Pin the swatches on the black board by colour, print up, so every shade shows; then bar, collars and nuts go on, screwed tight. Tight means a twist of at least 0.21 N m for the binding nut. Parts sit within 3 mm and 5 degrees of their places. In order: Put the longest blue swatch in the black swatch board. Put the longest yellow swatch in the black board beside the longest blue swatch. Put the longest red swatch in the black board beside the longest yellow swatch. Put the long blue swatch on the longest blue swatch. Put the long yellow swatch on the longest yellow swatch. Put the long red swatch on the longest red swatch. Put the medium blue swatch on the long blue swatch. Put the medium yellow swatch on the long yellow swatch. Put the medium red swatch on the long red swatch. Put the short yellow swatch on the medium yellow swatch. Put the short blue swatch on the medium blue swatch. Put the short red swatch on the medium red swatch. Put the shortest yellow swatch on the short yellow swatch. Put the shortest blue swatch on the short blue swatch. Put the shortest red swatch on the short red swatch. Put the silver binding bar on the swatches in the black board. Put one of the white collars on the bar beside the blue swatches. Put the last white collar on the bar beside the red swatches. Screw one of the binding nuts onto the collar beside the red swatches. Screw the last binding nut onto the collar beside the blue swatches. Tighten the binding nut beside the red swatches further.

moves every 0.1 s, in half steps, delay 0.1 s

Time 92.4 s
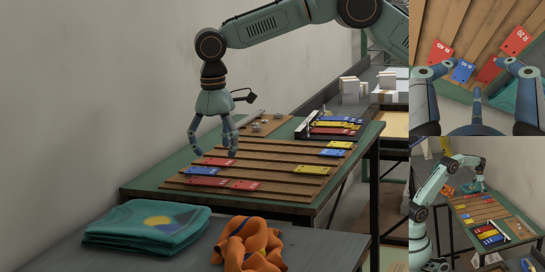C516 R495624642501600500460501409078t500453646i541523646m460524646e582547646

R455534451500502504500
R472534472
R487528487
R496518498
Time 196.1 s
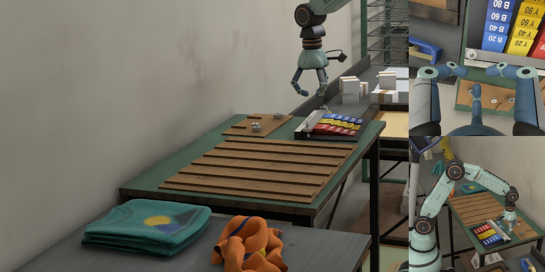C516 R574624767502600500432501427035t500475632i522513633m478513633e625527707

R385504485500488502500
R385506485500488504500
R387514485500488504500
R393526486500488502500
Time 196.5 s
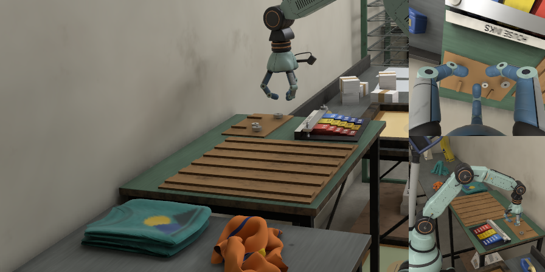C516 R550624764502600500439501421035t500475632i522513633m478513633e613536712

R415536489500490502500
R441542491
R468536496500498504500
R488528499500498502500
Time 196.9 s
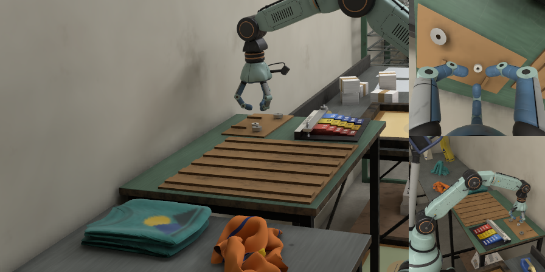C516 R531631761501600500444501417035t500475632i522513633m478513633e600548715

R498516500
hold
hold
hold
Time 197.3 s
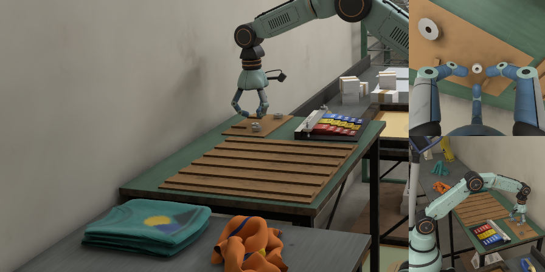C516 R529635761501600500445501416035t500475632i522513633m478513633e599550715

hold
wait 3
R498512500t500501500i498498499m502499499
R498522500t500503499i495497497m505497498
R498530500t500501500i498499499m501499499
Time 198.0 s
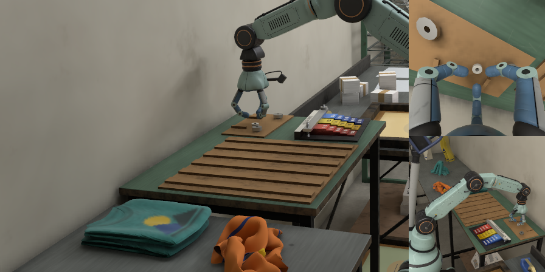C516 R529637761501600500445501416033t500475632i521512633m479512632e599551715

R500530500t500503499i497498498m503498498
R500528500t500499500i500500501m500500501
R500520500t500502499i497498499m503498499
R500512500t500500501i501501502m499501502
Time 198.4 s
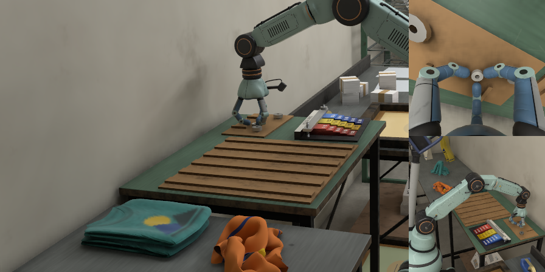C516 R529643761501600500445501416028t500477632i518511631m481511631e597553716

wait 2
Rt500499501i503501501m498502502
Rt500504501i497498501m503499501
Rm503498501
Rt500505500
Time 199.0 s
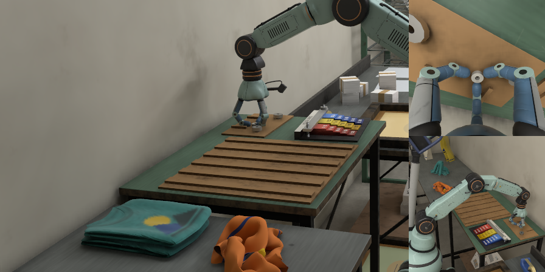C516 R529644761500600500445501416026t500479632i518511632m482510632e597553716

Rt500504500i496498500m504498500
Rt500500499i499499499m501499499
Rt500501499i496498498m504498498
Rt500501498i496498497
R500502500t500503499i496498498
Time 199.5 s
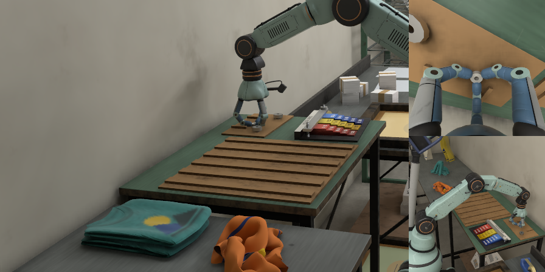C516 R529644761500600500445501416018t500482632i515508632m485508632e597553716

R500498500
R500488500
R500470500t500502499
R500452500m504498498
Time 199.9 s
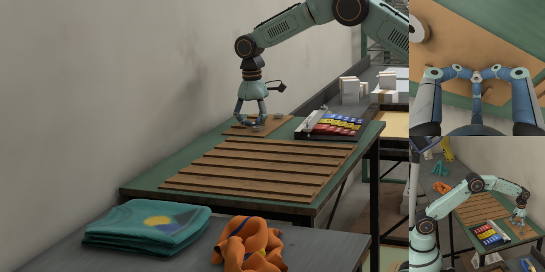C516 R529644761501600500445501416017t500483632i514508632m485508632e597553716

R504444496
R509440489500498500500
R526446468500496500500
R545452445500494500500
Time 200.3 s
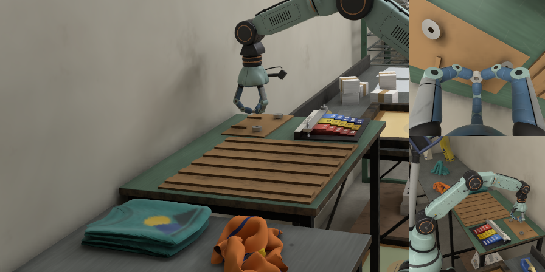C516 R530631760500600501445501416017t500483632i514508632m486508632e600548714

R562468426500490500500
R571484412498488500500
R577494405498488500500
R577498405498488498500
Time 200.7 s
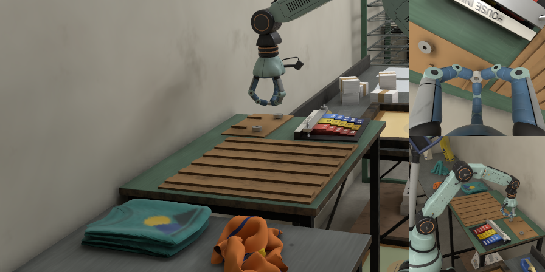C516 R542624745499600501451500413017t500483632i514508632m486508632e613532703

R575498410498488498500
R569500416498490498500
R552504437498492498500
R532508460
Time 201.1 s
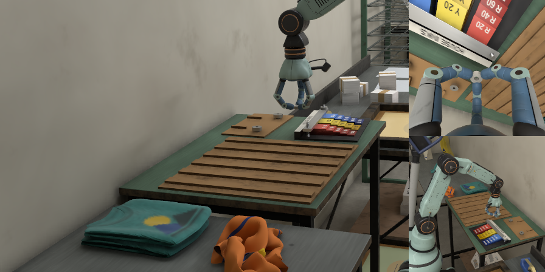C516 R559624725499600500459500409017t500483632i514508632m486508632e629521692

R515510479500498500500
R506508494i497497499m503497498
hold
R500502500498500498500
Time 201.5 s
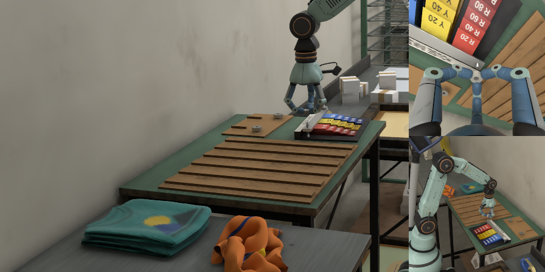C516 R563626719499600501461500408017t500483632i514508632m486508632e633519690

R498502500
hold
hold
hold
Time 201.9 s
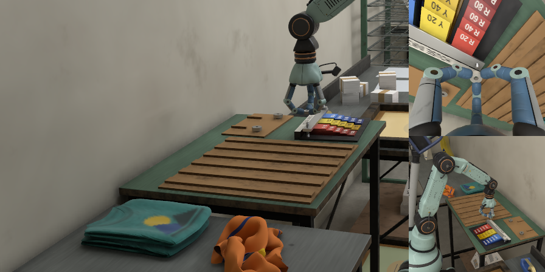C516 R563626719500600500461500408017t500483632i514507632m485508632e632520690

hold
R502508498
R502518496
R500524496
R500522498500500498500
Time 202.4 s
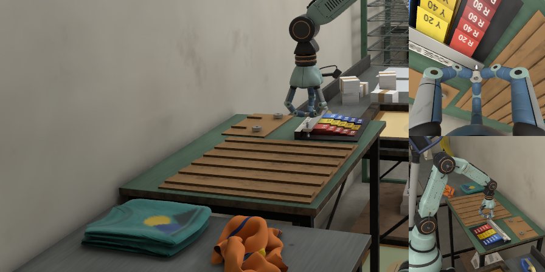C516 R563629719500600500461500408017t500483632i514507632m485508632e631520691

R500514500
hold
hold
hold
R500502500
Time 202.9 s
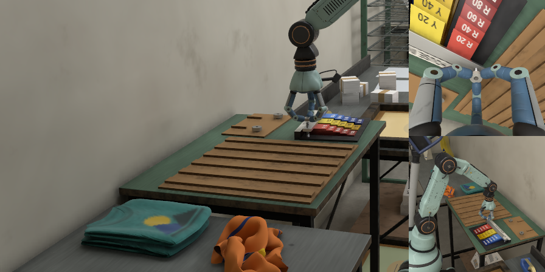C516 R563631719501600500461500408017t500483632i514507632m485508632e629521691

R500506500
R500508500
R500506500
R500508500
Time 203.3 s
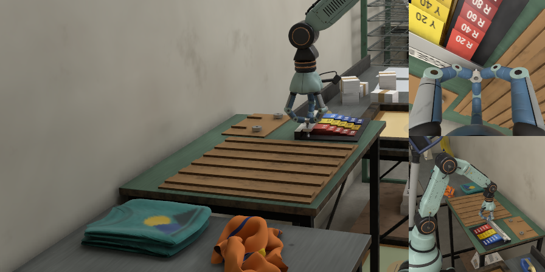C516 R563633719501600500461500408017t500483632i514507632m485508632e629521692

R500510500
R500512500
R500512500
R500510500
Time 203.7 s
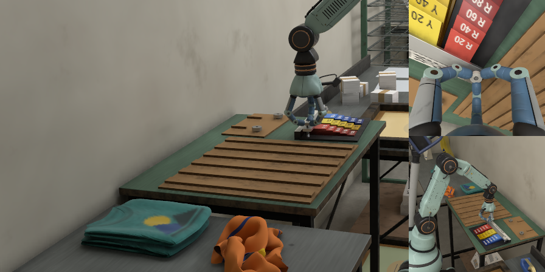C516 R563635719501600500461500408017t500483632i514507632m485508632e628521692

R500510500
hold
hold
hold
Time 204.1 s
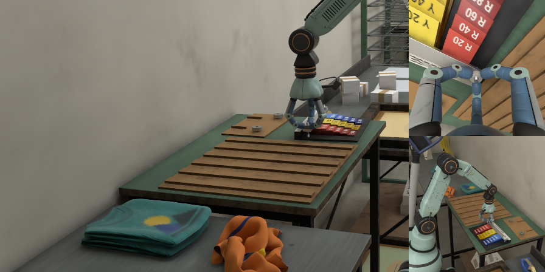C516 R563636719501600500461500408017t500483632i514507632m485508632e627522692

R500500500t500501499i498499498m501499499
Rt500500501i499500500m501500500
Rt500498500i502501500m498501500
Rt500496500i504502500m496502500
Rt500492500i508504500m493504500
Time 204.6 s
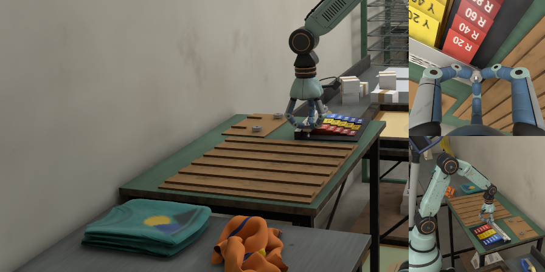C516 R563636719501600500461500408020t500481632i515508633m484509632e627522692

Rt500494500i506504500
hold
Rm499501500
hold
R500498500
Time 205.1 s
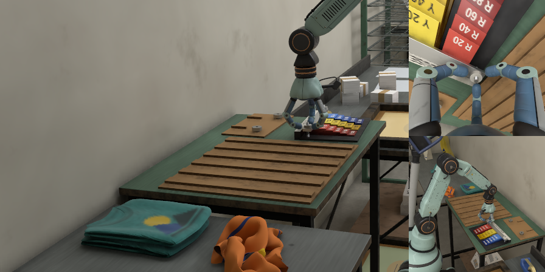C516 R563636719501600500461500408034t500474632i522512632m478512632e627522692

R500494500
R500490500
R500480500t500501500
R500464500
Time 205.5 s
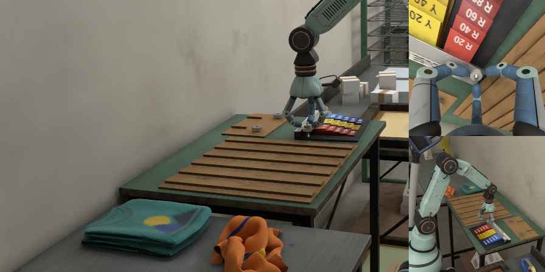C516 R563635719501600500461500408034t500474632i522512632m478512632e627522692

R498458502
R494460504500498500500
R488470509500496500500
R483486513500496502500
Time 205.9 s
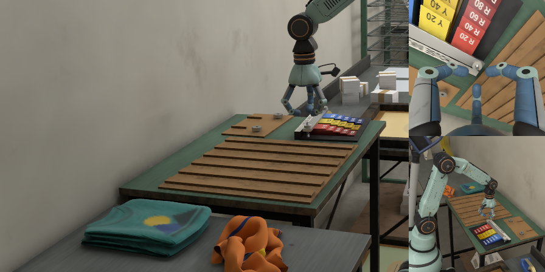C516 R562626719500600500462500407034t500475632i522512632m478512632e631520691

R483498513500496502500
R489500511
R494500504
hold
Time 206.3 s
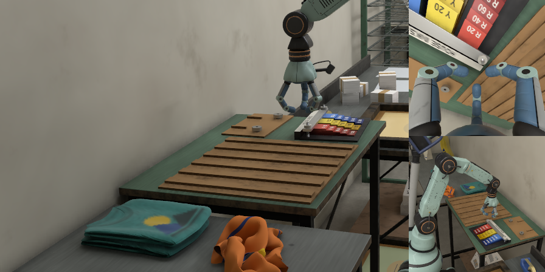C516 R559625722500600500464500407034t500475632i522512632m478512632e629521692

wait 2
Rt500497502i502501502m498501502
Rt500486511i512507511m488507511
Rt500468516i530518516m470518516
Rt500457512i540523512m460523512
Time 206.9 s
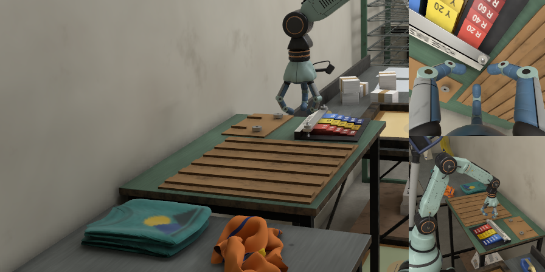C516 R559625722499600500464500407051t500466640i529517640m471516640e629521692

Rt500462503i535520503m465520503
Rt500474498i521512498m479513498
hold
hold
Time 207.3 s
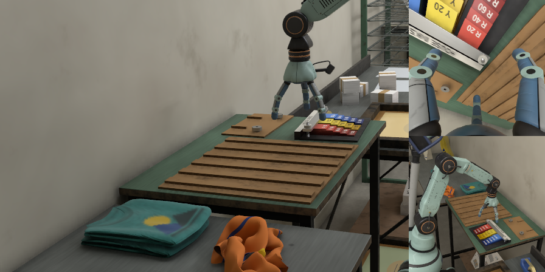C516 R559625722499600500464500407142t500420647i569540648m431540647e629521692

hold
R494500504500498500500t500505500i497498499m503497500
R487500511500496500500t500513500i490495500m510494500
R465500526500492500500i491495500m510494500
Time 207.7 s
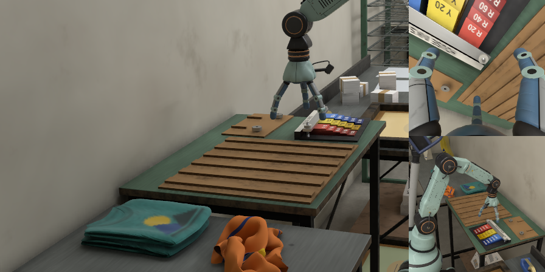C516 R558625722499600500465500406141t500421647i568539647m432539647e629521692

R444500541500488500500t500509499i491495499m509495499
R427502556500484500500t500506499i491495499m509495499
R416502565502480500500t500505500i491495500m509494500
R414504565502480500500t500506500i490494500m510494500
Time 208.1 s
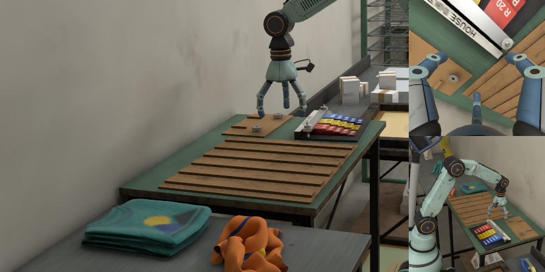C516 R545625732500600500475500403112t500434646i555532647m445532646e619527697

R421508559500482502500t500507500i490494500m511494500
R442516543500486502500t500508500i490494500m510494500
R465522526500492502500t500508500i490494500m510494500
R483520513t500508500i490494500m510494500
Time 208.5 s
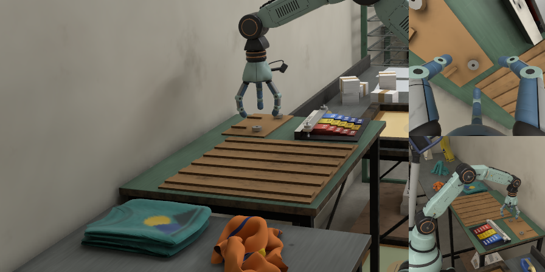C516 R530627744500600500487500401088t500443647i543525647m457524647e605539705

R494514504t500508500i490494500m510494500
R500508500t500508500i490494500m511494500
Rt500512500i490494500m509495500
Rt500512500i495497500m505498500
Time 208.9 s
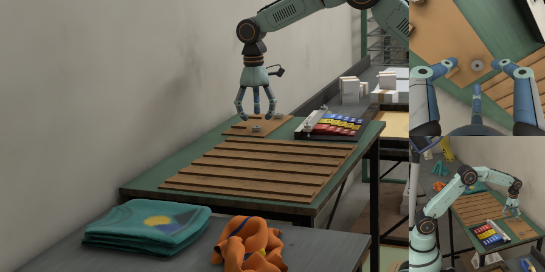C516 R529630745500600500488500401062t500453647i531518647m470517647e603542707

Rt500512500i496498500m503498500
Rt500502500
Rt500507498i487493496m513492496
Rt500505500i499500500m501500500
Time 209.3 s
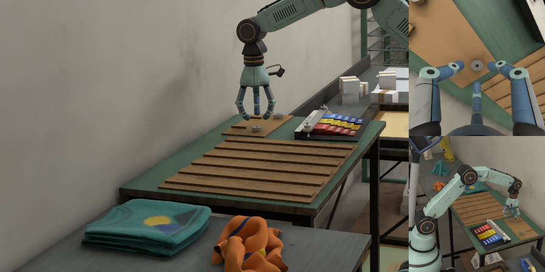C516 R529630745499600500487500401047t500464647i526515647m474515647e603541706

Rt500504501
Rt500501500i502501500m498501500
Rt500501500i503501500m497501500
R500502500
R498506500i502501501m498501501
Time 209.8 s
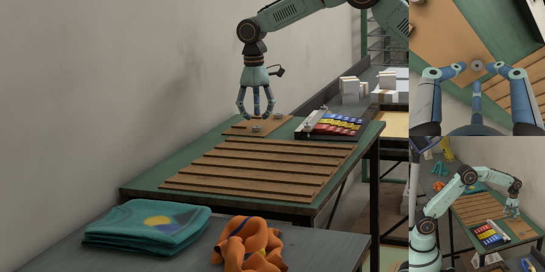C516 R529630745499600500487500401040t500470646i524514646m476514646e603541706

R498512498
R498520498
R498528500
R498530500
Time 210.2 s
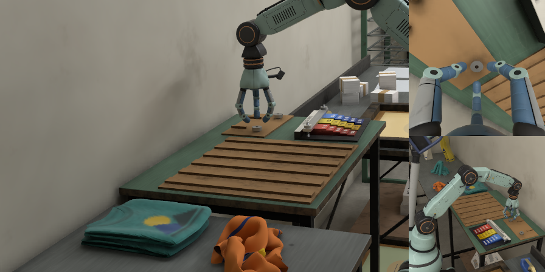C516 R529633744500600500487500401043t500470646i526515647m474515647e602542707

R500530500
R500524500
R500514500
R500506500
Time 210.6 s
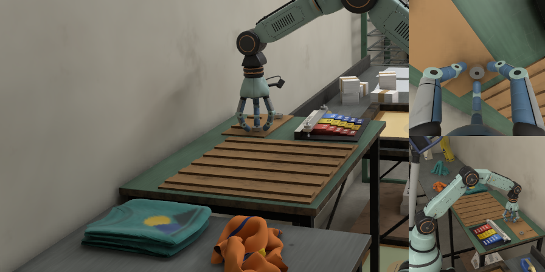C516 R529639744500600500487500401043t500470646i526515647m474515647e600544707

hold
hold
Rt500505500i495497500m505497500
Rt500511500i490494500m510494500
Rt500504500i497498500m503499500
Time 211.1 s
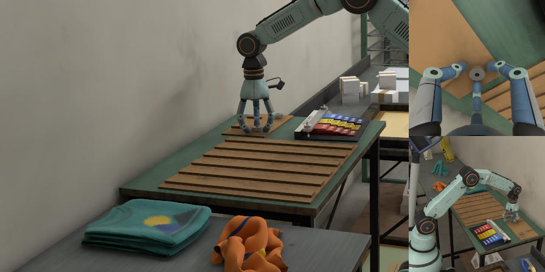C516 R529640744500600500487500401041t500471646i525514647m475514647e600545708

Rt500504499i494496498m506497498
Rt500508497i490494495m510494495
Rt500507497i491495496m509495496
Rt500506498
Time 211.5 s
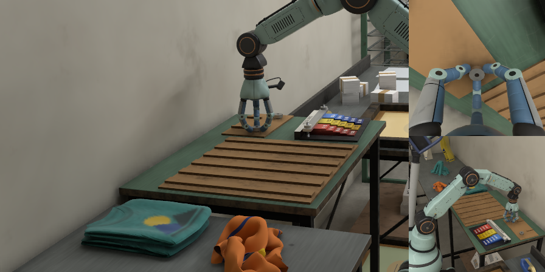C516 R529640744500600500487500401025t500479646i518510646m482510646e600545708

Ri492496497m508496497
Rm508495497
hold
Rt500506498
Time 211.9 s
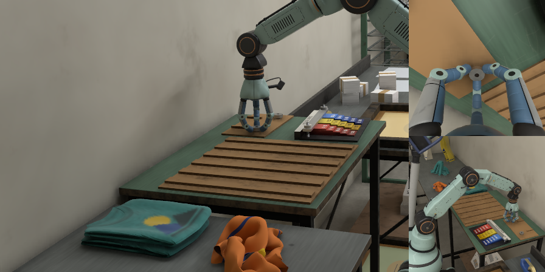C516 R529640744500600500487500401024t500479646i517510646m483510646e600545708

Ri491496496m509495496
R500494500
R500486500t500507497
R500468500i491495496
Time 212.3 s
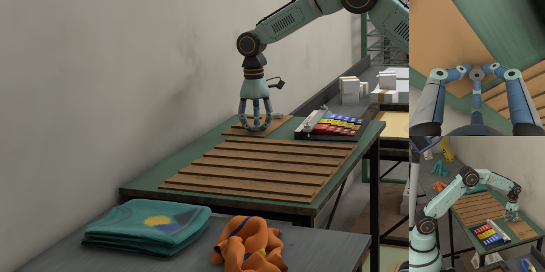C516 R529639744500600500487500401024t500479646i517510646m483510646e600544707

R502452500500498500500m510495495
R506444496500494500500
R513440489500488500500i490495495m510494495
R535450474500468500500
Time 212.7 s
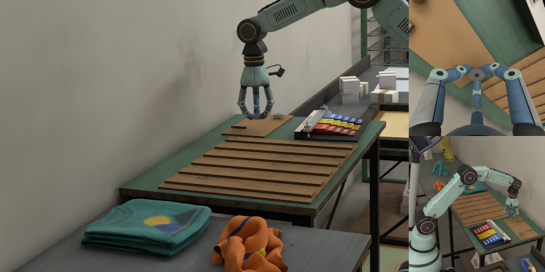C516 R530628744499600500491500400024t500480646i517509646m483510646e603541706

R560460456500446500500
R583476441500428498500
R594490430500416498500
R596498430500414498500
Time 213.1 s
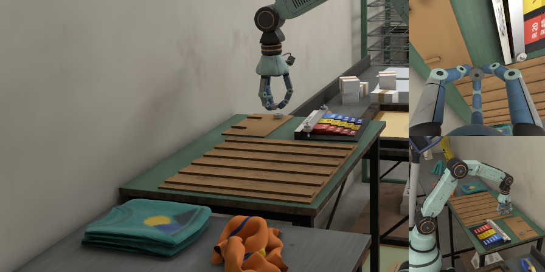C516 R544621733499600501535501406024t500480646i517509646m483510646e615529699

R590498435500418498500
R567500450498438498500
R546500465498458498500
R523500485498478498500
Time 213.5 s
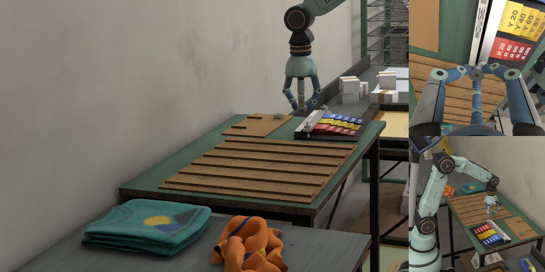C516 R561621721499600501578501437024t500480646i517509645m483510646e632520691

R508500496
hold
hold
Rt500507497i490496496
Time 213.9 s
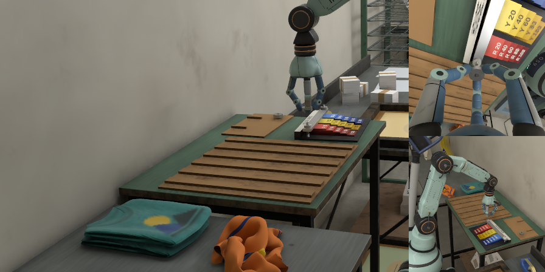C516 R563621719500600500582500442024t500480646i517509645m483510646e634519689

hold
hold
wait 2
R500510500
R500520500
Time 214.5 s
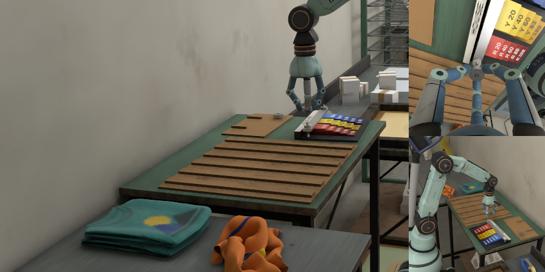C516 R563621719500600500581500442024t500480646i517509646m483510646e634519690

R500526500
R500526500
R500514500502500502500
hold
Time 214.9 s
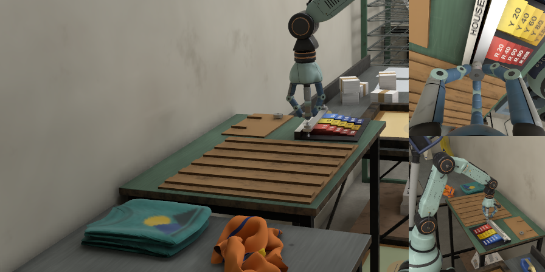C516 R563626719500600500581500442024t500480646i517509646m483510646e632520691

R502500498
hold
R500500500
R500502500
